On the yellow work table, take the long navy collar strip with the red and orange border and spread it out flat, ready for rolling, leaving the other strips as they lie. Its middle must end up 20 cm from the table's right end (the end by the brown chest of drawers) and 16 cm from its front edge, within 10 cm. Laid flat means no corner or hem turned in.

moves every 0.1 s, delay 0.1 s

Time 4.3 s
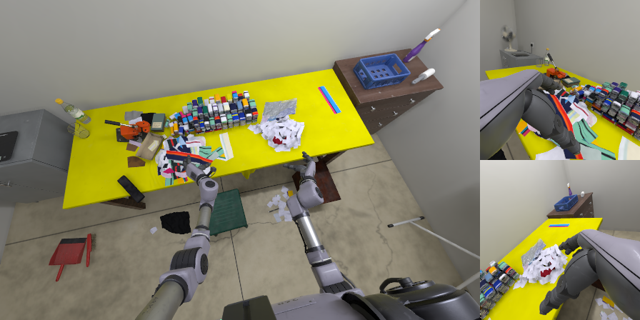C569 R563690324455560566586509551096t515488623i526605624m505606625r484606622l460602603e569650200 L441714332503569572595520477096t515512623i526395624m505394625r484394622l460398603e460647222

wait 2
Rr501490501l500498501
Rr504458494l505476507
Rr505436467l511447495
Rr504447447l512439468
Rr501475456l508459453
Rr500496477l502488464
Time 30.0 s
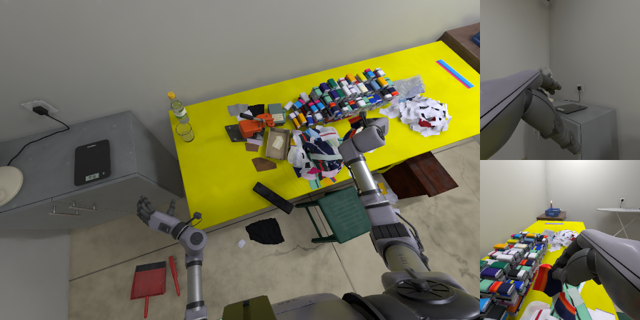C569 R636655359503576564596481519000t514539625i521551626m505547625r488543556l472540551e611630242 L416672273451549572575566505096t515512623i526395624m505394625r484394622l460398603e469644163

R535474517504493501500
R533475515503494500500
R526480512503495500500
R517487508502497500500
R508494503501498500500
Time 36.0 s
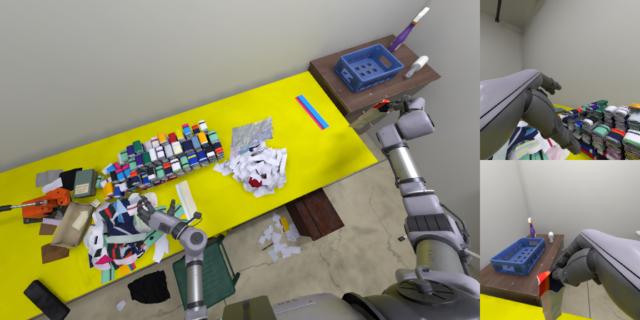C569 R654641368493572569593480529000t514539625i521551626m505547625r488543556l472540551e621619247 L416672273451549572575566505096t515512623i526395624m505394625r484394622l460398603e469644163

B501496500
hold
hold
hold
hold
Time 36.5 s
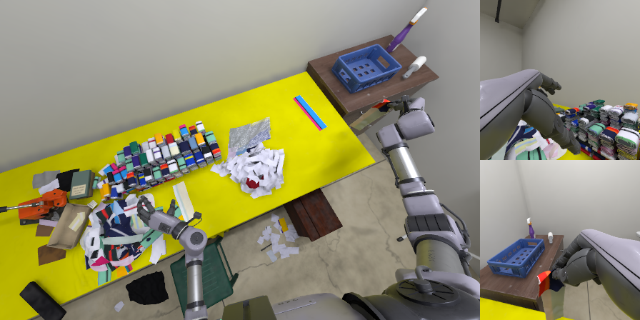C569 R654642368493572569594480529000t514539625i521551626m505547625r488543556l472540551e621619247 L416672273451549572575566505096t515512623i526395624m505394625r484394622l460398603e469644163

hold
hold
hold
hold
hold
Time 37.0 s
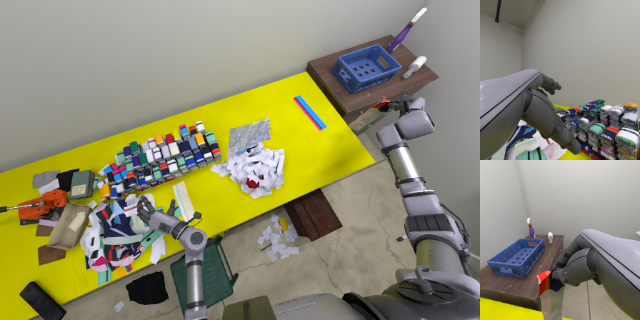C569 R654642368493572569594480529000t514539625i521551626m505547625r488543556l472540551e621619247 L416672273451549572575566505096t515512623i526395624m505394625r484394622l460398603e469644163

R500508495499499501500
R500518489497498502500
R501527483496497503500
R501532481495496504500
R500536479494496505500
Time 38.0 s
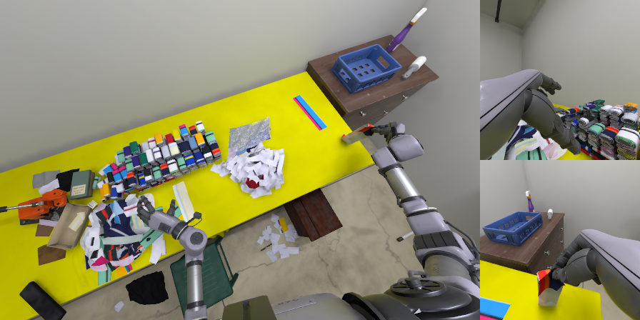C569 R648669352477580556592498540000t514539625i521551626m505547625r488543556l472540551e623621234 L416672273451549572575566505096t515512623i526395624m505394625r484394622l460398603e469644163

R468526488493500507500
R469525489494500506500
R471524490496500505500
R473524491497500503500
R475524491498500502500
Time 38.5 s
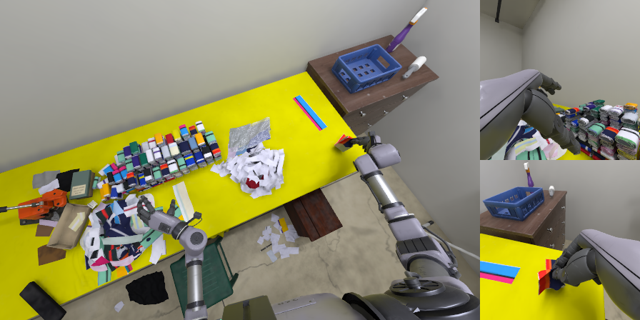C569 R631683346469582548591512539000t514540625i521551626m505547625r488543556l472540551e615630231 L416672273451549572575566505096t515512623i526395624m505394625r484394622l460398603e469644163

R476524491
R478524491499499501500
R479525492
R485524495500500500500
R492522497
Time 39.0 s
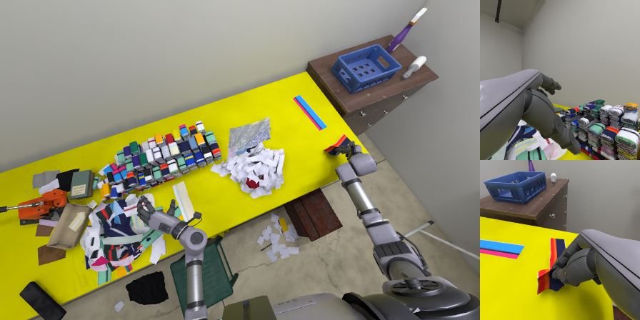C569 R619697341467582547591514540000t514540625i521551626m505547625r488543556l472540551e604639228 L416671273451549572575566505096t515512623i526395624m505394625r484394622l460398603e469644163

R501521500
R507518503
R508514504
R507511503
R506510502
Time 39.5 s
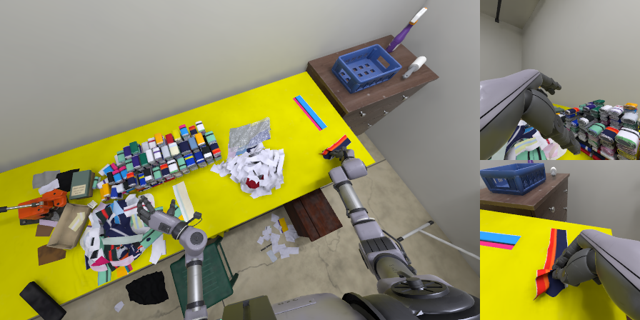C569 R620707342467582547591514540000t514540625i521551626m505547625r488543556l472540551e599641232 L416672273451549572575566505096t515512623i526395624m505394625r484394622l460398603e469644163

R505509502
R503505501
hold
hold
Rt507541477i498477488m500481487
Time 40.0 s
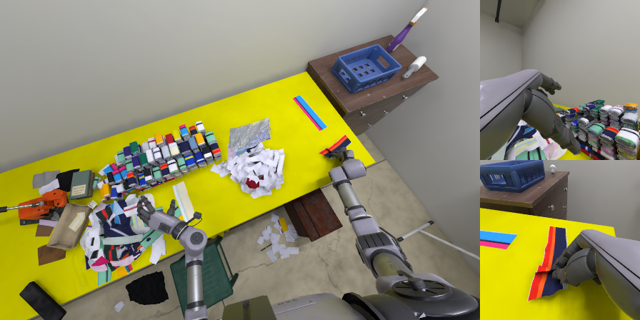C569 R622710342467582547591514539000t514540625i521551626m505547626r488543556l472540551e598641234 L416672273451549572575566505096t515512623i526395624m505394625r484394622l460398603e469644163

Rt506537481i498479490m500483489r500501499
R500498500t504524489i499489495m500493494r500500502l500499501
R499495499t501498498i501509500m500514499r500497506l500499504
R499494500500500499500t501480500i502523500m500525500r500498507l501497506
R499495500501500498500t500475500i502523500m500523500l501498506
R499498501501501495500i502520499m500520500r500499506l500499506
R497500501502501493500t500491500i501508499m500509500
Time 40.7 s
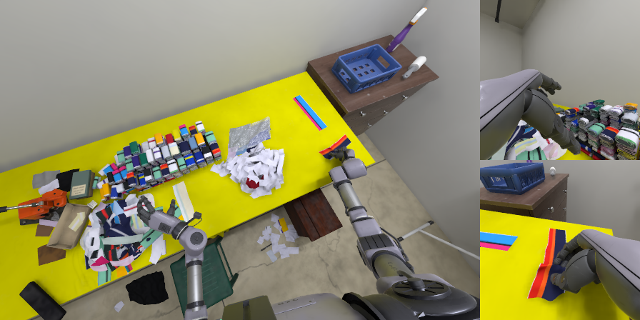C569 R622707342469583547591511539035t515522624i523572626m505571625r489541562l473537557e598641233 L416672273451549572575566505096t515512623i526395624m505394625r484394622l460398603e469644163

R496500502502501492500i500502499m500504500l500500502
R497500502502501492500r500500501
R498499502502502491500i500499500
R497500501502502491500
R496500501503501492500
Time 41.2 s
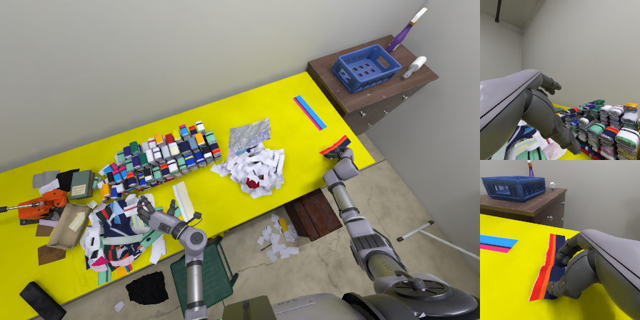C569 R621707343484585551593495537045t515517624i523576625m505577625r489540566l473538560e593644233 L416672273451549572575566505096t515512623i526395624m505394625r484394622l460398603e469644163

R497499502503501492500
R497499502502501492500
R497499502502501491500
R497499501502501491500
R496499501502501492500
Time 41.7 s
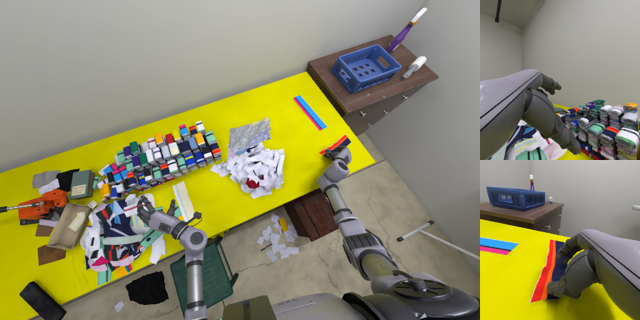C569 R620707344499584555591479534045t515517624i523576625m505577625r489540566l473538560e589645233 L416671273451549572575566505096t515512623i526395624m505394625r484394622l460398603e469644163

R496499501502501492500
R496499501502501492500
R494499501503501492500
R493500500503501492500
R495502500502501494500
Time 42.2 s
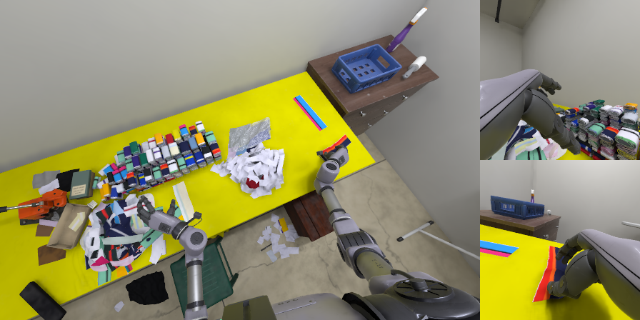C569 R618706345513580558588463531045t515517624i523576625m505577625r489540566l473538560e585647235 L416672273451549572575566505096t515512623i526395624m505394625r484394622l460398603e469644163

R497505500501501495500
R498508500
R497509499
R492506496
R486504492
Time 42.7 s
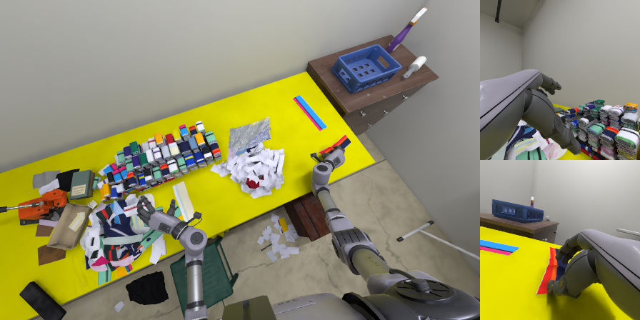C569 R616708344518578559586458530040t517521624i523576625m505577625r489540566l473538560e582647236 L416672273451549572575566505096t515512623i526395624m505394625r484394622l460398603e469644163

R481503490t498494501
R480503489t497493501
R480502489t497491501
R480502489t497489501
R480503489t497489500
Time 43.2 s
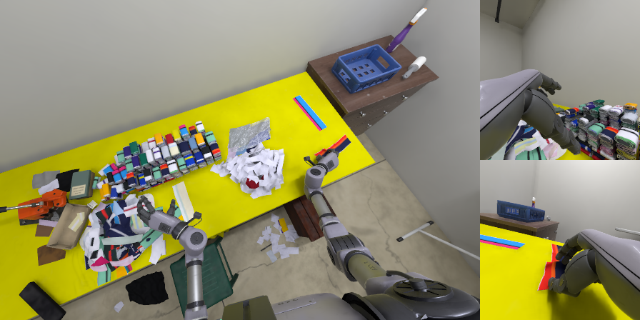C569 R605709339518578559586458530039t516523624i523576625m505577625r489540566l473538560e578649230 L416672273451549572575566505096t515512623i526395624m505394625r484394622l460398603e469644163

R481503489t497488500
R480503489t496487500
R480504489
R479504488t496487501
R480503488
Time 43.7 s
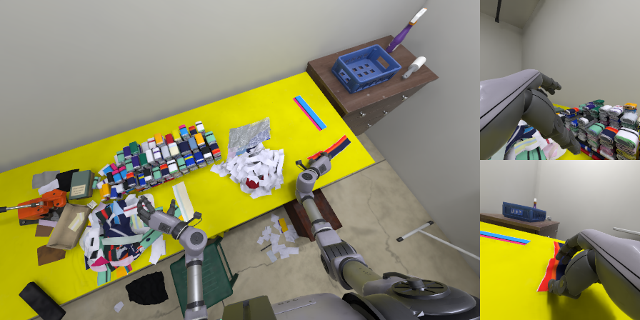C569 R595708334518578559586457529041t515520623i523576625m505577625r489540566l473538560e572651224 L416672273451549572575566505096t515512623i526395624m505394625r484394622l460398603e469644163

R481502489t496486501
R484499490
R489490493
R497481495500499501500t497490500
R505474493501499503500t501502500
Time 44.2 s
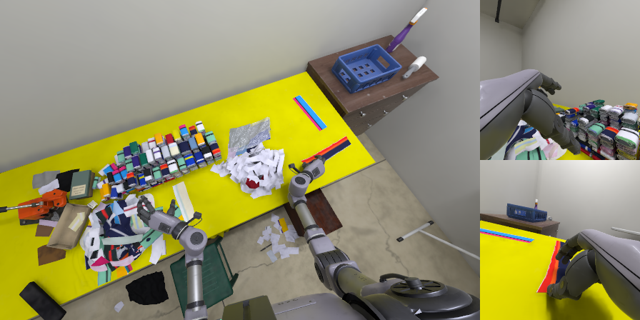C569 R589705330518579559586458530054t512508625i523576625m505577625r489540566l473538560e569652218 L416671273451549572575566505096t515512623i526395624m505394625r484394622l460398603e469644163

R511471487503499506500t503508500
R515470479505498509500t503510500
R518468474505497512500
R519467473505497512500
R517469475506497511500
